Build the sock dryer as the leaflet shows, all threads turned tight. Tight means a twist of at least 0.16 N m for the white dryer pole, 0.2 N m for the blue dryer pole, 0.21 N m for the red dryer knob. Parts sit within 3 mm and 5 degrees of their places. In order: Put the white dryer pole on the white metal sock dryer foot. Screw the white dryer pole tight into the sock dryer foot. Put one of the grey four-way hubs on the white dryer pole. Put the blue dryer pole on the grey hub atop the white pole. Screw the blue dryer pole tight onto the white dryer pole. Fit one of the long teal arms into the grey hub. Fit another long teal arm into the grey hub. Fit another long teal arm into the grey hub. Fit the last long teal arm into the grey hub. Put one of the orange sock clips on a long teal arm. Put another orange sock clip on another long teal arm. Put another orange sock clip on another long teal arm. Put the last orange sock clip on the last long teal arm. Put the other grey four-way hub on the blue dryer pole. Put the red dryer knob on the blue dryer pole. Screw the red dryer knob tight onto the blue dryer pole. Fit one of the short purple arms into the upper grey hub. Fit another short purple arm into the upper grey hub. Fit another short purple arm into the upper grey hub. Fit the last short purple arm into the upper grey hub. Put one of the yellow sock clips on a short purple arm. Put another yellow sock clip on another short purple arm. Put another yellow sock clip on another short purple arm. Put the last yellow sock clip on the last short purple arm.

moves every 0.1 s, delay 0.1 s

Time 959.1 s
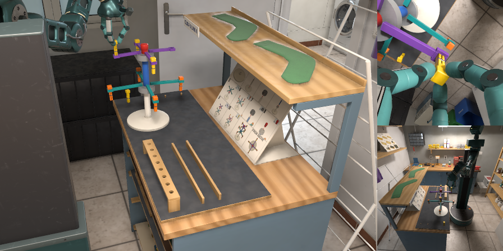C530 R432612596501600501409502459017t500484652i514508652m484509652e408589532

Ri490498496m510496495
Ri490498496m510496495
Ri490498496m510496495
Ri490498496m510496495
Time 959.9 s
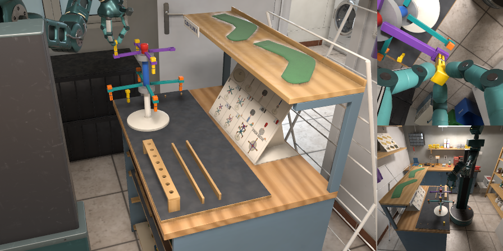C530 R432613596501600501409502459017t500484652i514508652m484509652e408589532

R500515500i490498496m510496495
R500516500i490498496m510496495
R500514500i490498496m510496495
R500512500i490498496m510496495
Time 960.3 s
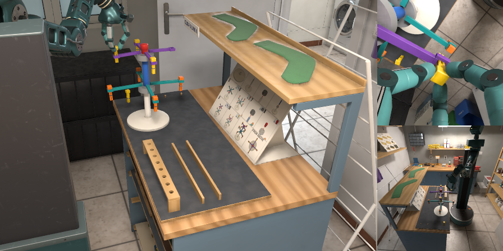C530 R432619596501600501409501459017t500484652i514508652m484509652e408593531

R500509500i490498496m510496496
R500506500i490498496m510496496
R500504500i490498496m510496496
R500503500t500502499i492499497m508497497
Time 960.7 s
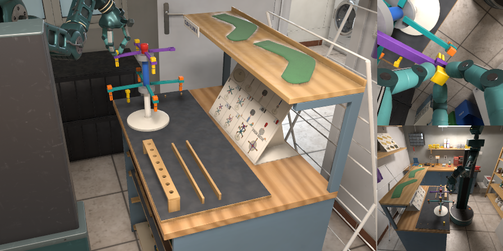C530 R432622596501600501409502459017t500484652i514508652m484509652e408594530

Rt500501500i497500499m503499499
Rt500499500i501500500m499500500
Rt500498500i501501500
Rt500497500i501501500m499501500
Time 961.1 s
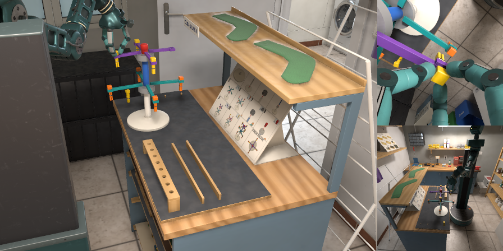C530 R432623596501600501409502459019t500484652i515509653m483510653e408594530

Rt500497500i502501499m498501499
Rt500493501i505503500m496503500
Rt500492501
Rt500492501i503502500m498501500
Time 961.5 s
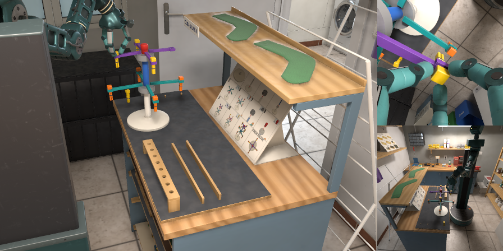C530 R432623596501600501409502459028t500479652i520511653m480512652e408594530

Rt500493501
hold
hold
Rt500498501
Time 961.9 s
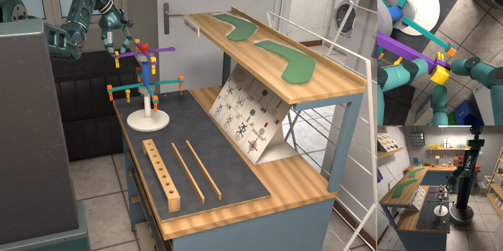C530 R432622596501600501409502459032t500474652i520512652m479512652e408594530

hold
Rt500499501
hold
Rt500500501
hold
Rt500500501
Rt500500501
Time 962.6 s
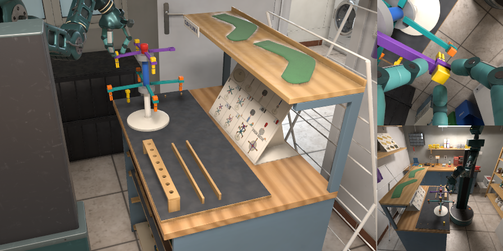C530 R432622596502600501409502459032t500475653i521512652m479512652e408594530

Rt500500501
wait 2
Rt500501500
hold
R500501500t500499499i502501500m499501500
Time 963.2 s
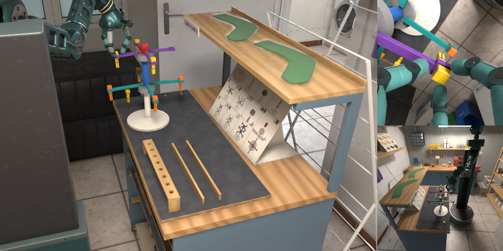C530 R432622596502600501409502459031t500476653i521512652m479512652e408594530

R500494500
R499484500t500498499
R499476500t500497500i502501500m498501500
R500475499i502501500m498501500
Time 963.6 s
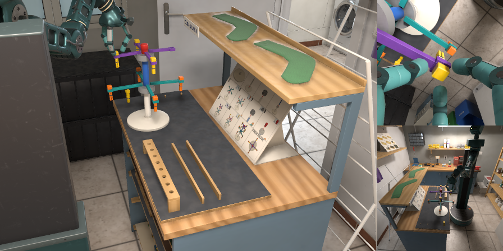C530 R432619596501600501409502459034t500475652i522513652m478512652e408593531

R500477499t500498500i502501500m497501500
R500481500
R500489500
hold
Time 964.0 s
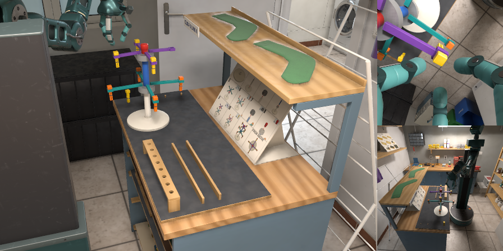C530 R432609596501600501409502459039t500472652i524514652m476514652e408587533

hold
hold
R500499500
B501500500
R500500500 B505500500
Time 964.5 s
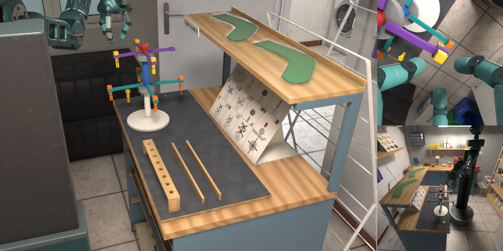C530 R432609596501600501409501459040t500472652i524514652m475514652e408587533

B511500500
B517500501
B523500501
B530500501
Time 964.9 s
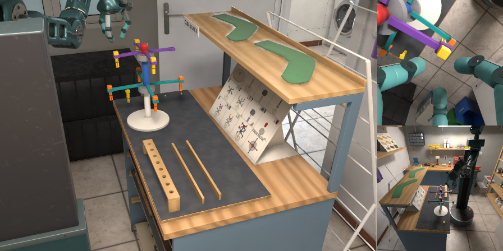C530 R430609601501600501409502459040t500472652i524514652m475514652e406587540

B536500501
B540500501
B545500502
B551500502
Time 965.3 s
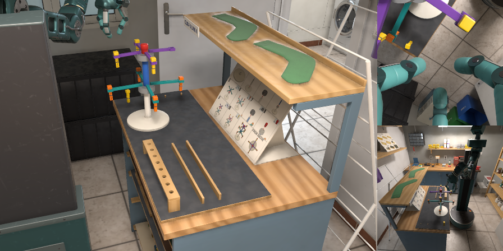C530 R425609616501600501409502459040t500472652i524514652m475514652e401587556

B555500502
B559500502
B563500502
B566500502
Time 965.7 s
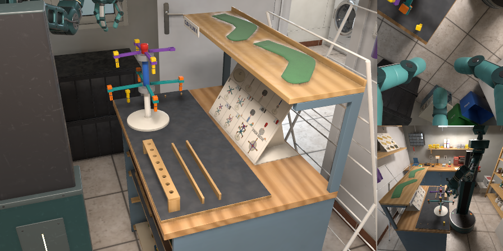C530 R417609639501600501409502458040t500472652i524514652m475514652e392587579

B569500502
B571500503
B573500503
B574500503
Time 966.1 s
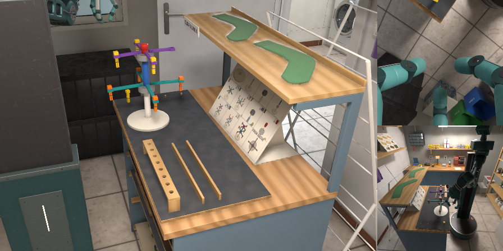C530 R407609667501600501409501458040t500472652i524514652m475514652e382587608

B575500503
B576500503
B575500503
B574500502
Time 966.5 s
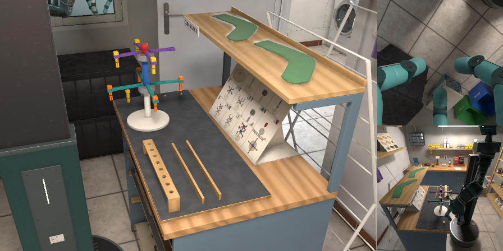C530 R395609698501600501410501457040t500472652i524514652m475514652e371587638

B573500502
B572500502
B569501503
B566501503
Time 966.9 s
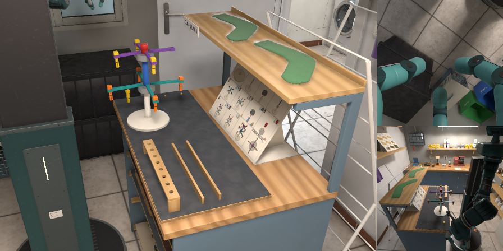C530 R384609727501600501410501457040t500472652i524514652m475514652e360587667

B563500501
B560500499
B556500501
B551500502
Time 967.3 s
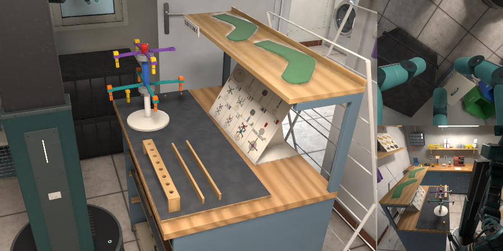C530 R374609753501600501410502456040t500472652i524514652m475514652e351587691

B546500502
B541500502
B536500501
B530500501
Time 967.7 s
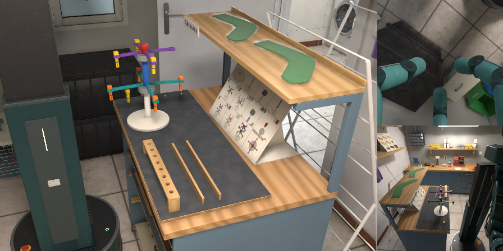C530 R367609771501600501410501456040t500472652i524514652m475514652e345587708

B524500501
B518500501
B512500500
B506500500
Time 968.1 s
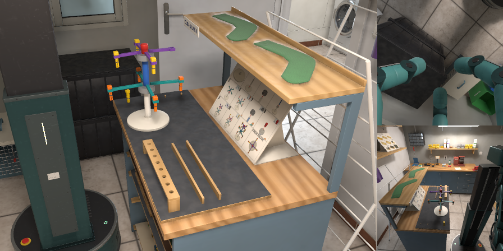C530 R363609780501600501410501455040t500472652i524514652m475514652e342587716

hold
hold
hold
hold
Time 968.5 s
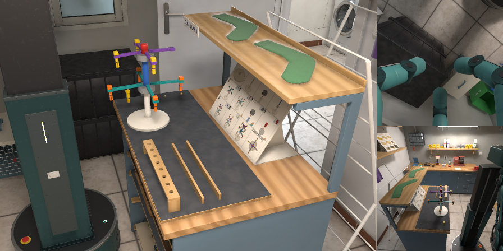C530 R363609780501600501410502455040t500472652i524514652m475514652e342587716

hold
R506508492499503500500
R514515481499507501500
R521522470499510501500
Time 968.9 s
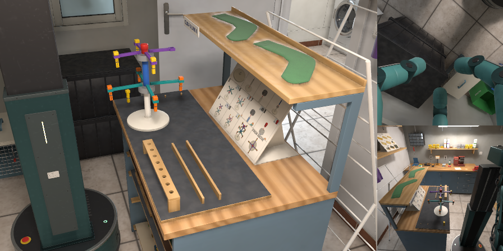C530 R365611778501600500409501458040t500472652i524514652m475514652e343591714

R524525465500511501500
R526529462500512501500
R526529460499512500500
R526529459499512500500
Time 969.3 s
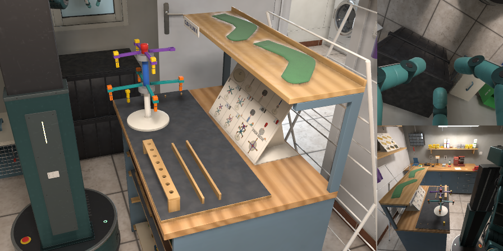C530 R375622763500600501403500474040t500472652i524514652m475514652e349605705

R525529458499512500500
R525529458500512500500
R525528457500512499500
R524527456499512499500
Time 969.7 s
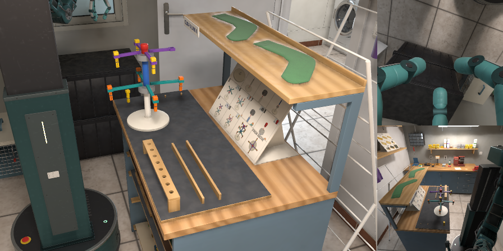C530 R386634745500600501400500491040t500472652i524514652m475514652e353618692

R523526455499513500500
R522526455500514500500
R522525454500515500500
R521524453499515500500
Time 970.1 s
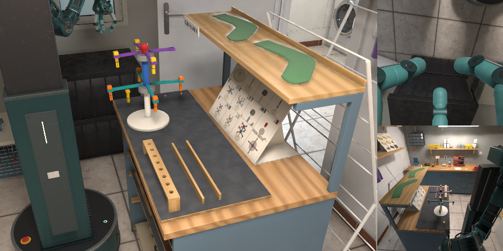C530 R396646726500600501401500511040t500472652i524514652m475514652e355627678

R521523452499516500500
R520523452499516500500
R519523451499516500500
R519522451500516500500
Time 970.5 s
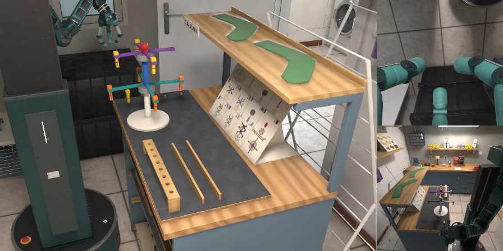C530 R405656706500600500406500534040t500472652i524514652m475514652e356633664

R518522451500516500500
R518522451499516499500
R518522450499516499500
R518521450499516500500
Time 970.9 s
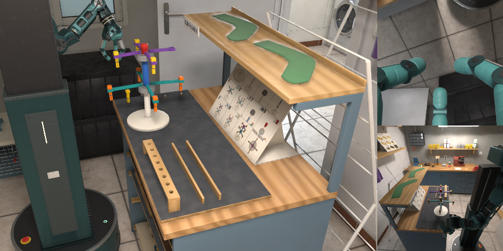C530 R413665685500600500416500555040t500472652i524514652m475514652e354636653

R518521451500515500500
R518521452500514500500
R518520453500513499500
R519517459499510499500
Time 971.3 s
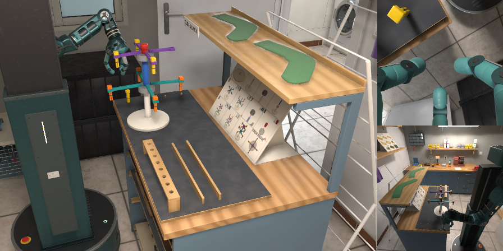C530 R420673667499600501429499570040t500472652i524514652m475514652e354637648

R520515467499506499500
R517515479
R512515488
R506509495
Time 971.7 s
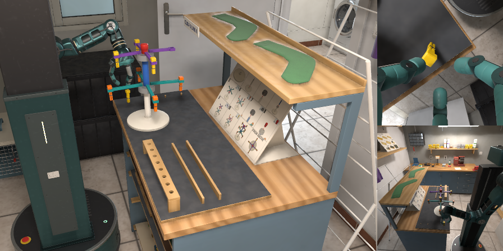C530 R429681652500600501436499577040t500472652i524514652m475514652e356637644

hold
hold
hold
R502502499499505500500t500503500i498499500m502499500
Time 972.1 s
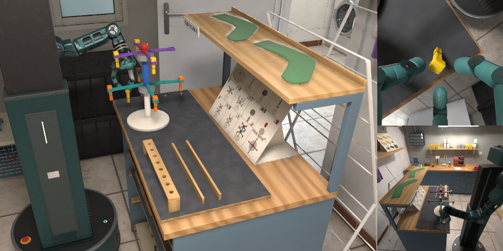C530 R430682651500600500436500577040t500472652i524514652m475514652e357637644

R504504498499510500500t500502499i497499499
R503507499500509501500t500505499i493496498m506496498
R501509500t500499500i500500501m499500500
R499510500t500502500i497498499m503498499
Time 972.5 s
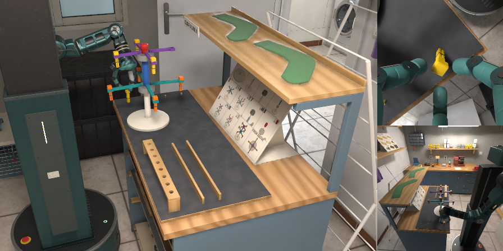C530 R431685651499600500445500583032t500475652i520512651m479512651e359636645

R499509500t500500501i501501501m499500501
R499506500t500502500i497498499m502499500
R500504500t500505499i493496498m506496498
Rt500500501i501501501m500500501
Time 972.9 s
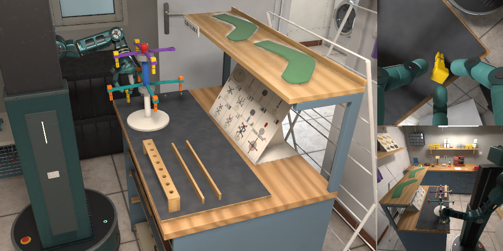C530 R430688651499600500445500583031t500476652i520512652m479512652e359636645

Rt500498501m498501501
Rt500501501i501500502m499500502
Rt500505500i496498501m503498501
Rt500506500i495497500
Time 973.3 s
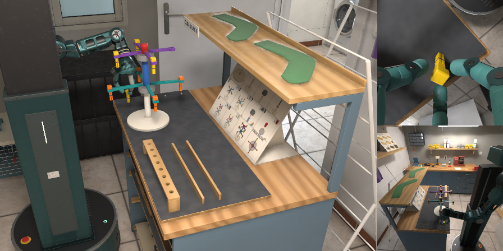C530 R431688651499600500445500583029t500477653i519511653m480512653e359636645

Rt500506500i494497500m505497500
Rt500506500i494497500m505497500
Rt500506499i499499499m501499499
Rt500503498i495497497m505497497
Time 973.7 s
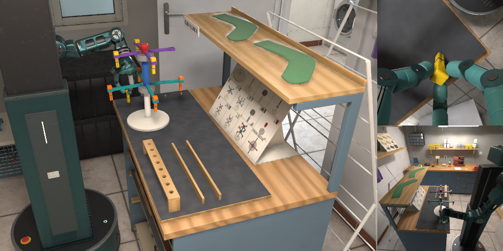C530 R431688651499600500445500583018t500484653i515509654m483510654e359636645

Rt500505497i491495495m510494495
Ri489494494m511494495
hold
Rt500504498m510495495
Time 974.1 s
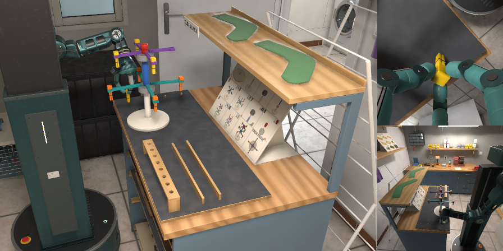C530 R431688651499600500445500583016t500485652i514508653m484509653e359636645

Ri490495496m509495496
hold
R499498500i490495495
R498489501500502499500
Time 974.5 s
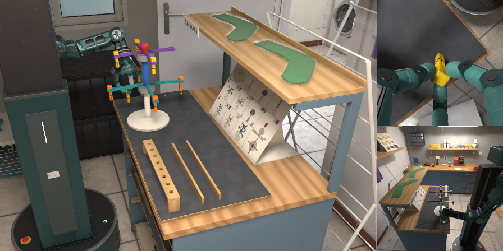C530 R431688651499600500445500583016t500486652i514508653m484509653e359636645

R498480504500506499500i490495495m510495495
R500483511500515499500
R504492519500524500500i490496495m510496495
R514498524499529500500i490496495m510496495
